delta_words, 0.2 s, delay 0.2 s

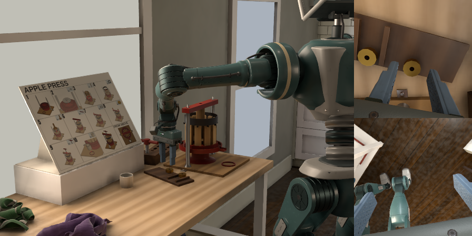R 682 326 2001, -1 100 0, 94 1 33, 110. L -37 541 1741, 1 100 -1, -69 1 73, 42. Base. Camera 601, 0 21 98, 100 0 0

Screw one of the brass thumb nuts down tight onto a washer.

R right 0 L right 5 down 21 away 5 tipaway 0 B500500500
